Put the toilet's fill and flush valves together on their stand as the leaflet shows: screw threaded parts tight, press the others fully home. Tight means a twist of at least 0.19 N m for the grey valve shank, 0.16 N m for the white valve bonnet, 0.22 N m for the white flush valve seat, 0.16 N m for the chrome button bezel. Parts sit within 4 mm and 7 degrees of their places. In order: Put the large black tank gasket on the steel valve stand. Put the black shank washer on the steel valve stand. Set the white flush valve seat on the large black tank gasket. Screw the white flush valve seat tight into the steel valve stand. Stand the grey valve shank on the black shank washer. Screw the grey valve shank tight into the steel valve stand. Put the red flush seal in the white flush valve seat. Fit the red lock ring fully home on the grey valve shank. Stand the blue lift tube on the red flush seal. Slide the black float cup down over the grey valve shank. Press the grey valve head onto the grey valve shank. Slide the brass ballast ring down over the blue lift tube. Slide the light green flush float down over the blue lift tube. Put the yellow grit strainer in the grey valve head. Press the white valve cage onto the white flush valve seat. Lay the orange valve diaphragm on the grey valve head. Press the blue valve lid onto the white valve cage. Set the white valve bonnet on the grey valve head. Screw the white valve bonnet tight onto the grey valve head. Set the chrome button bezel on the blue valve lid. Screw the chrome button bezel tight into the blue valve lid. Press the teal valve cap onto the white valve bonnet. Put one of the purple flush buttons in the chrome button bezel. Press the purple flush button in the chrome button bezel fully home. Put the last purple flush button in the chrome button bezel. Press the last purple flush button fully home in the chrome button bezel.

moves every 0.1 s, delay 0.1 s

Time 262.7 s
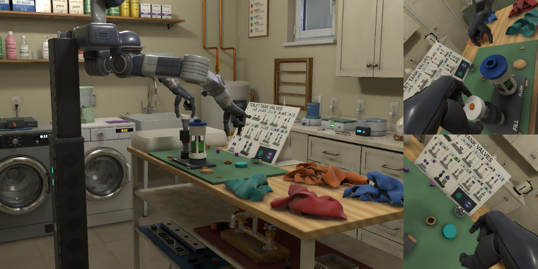C508 R534567723500600500580500560028t514517624i515577625m506543574r490540566l479540559e493500631 L481553771499600500401499517035t515488625i515419626m506457574r490459566l479460559e406496837

L500499500500449499500e547507477
L500499500501447500500
L499500499501446501500e552503464
L498501499501447501500e547485462
L498499500501464501500e530481474
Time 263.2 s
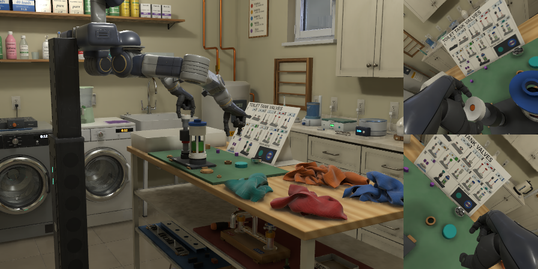C508 R534567723500600500580500560028t514517624i515577625m506543574r490540566l479540559e493500632 L482553771500600499428500430035t515488625i515419626m506457574r490460566l478461560e430499824

L498498500501485500500
hold
hold
L498500501500500501500
hold
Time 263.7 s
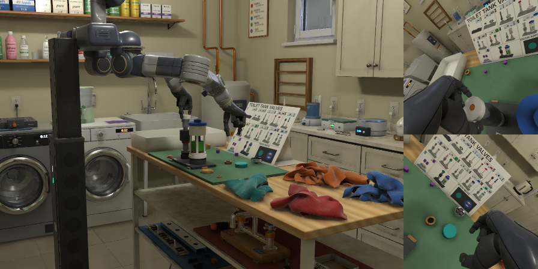C508 R534567723500600500580500560028t514517624i515577625m506543574r490540566l479540559e493500631 L482553771501600500454500411035t515488625i515419626m506457574r490460566l478461560e437495817

Lt500495500i500505500e500496500
hold
Li500505500e500491500
L498500500500501500500t500496500i500506500e500488500
L499499500t500498500i500503500e500490500
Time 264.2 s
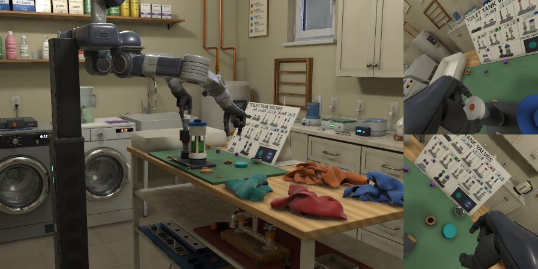C508 R534567723500600500580500560028t514517624i515577625m506543574r490540566l479540559e493500631 L482553771500600500454500411029t515484625i515423626m506457574r490460566l478461560e438492817

Lt501494499i501507499m500500499r500500498l501499499e500489499
L499500500500509500500t501489498i501510498m500500497r500500497l501500497
L498500500500529500500t501488498i502511498e480489519
L498499501499546500500t501487498i502513498m500500497r500500497l501500497
L498499501499553500500m500500497r500500497l501499497e453489535
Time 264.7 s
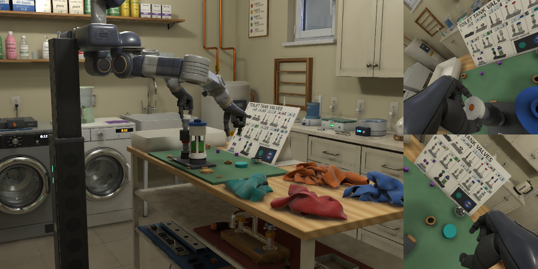C508 R534567723500600500580500560028t514517624i515577625m506543574r490540566l479540559e493500631 L482553771500600500437500422027t515483624i515424625m506457572r490460564l479461557e434486820

L498500501500553499500m500500497
L498500500500550499500t500488498m500500497r500500497l500500498e453494525
L498500500499547500500m500500497l500500498
L499500500499541500500t499488498i501513498m500500497r500499497l500500498
L498500500499534500500e482489504
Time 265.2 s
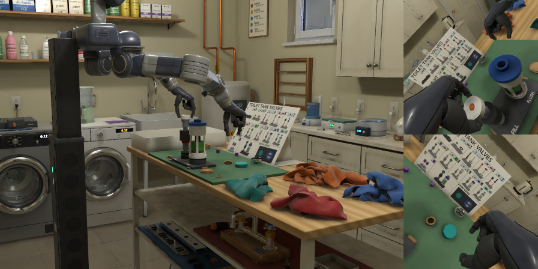C508 R534567723500600500580500560028t514517624i515577625m506543574r490540566l479540559e493500631 L482553771499600501400499505027t516482624i515424625m507457567r490460560l479460554e411482834

L498500500499531500500m500500497r500499498l500499498
L499499501500530500500
L499499501500530500500
L499500501500531500500m500499499r500499499l500499499e501529504
L499500500499532500500
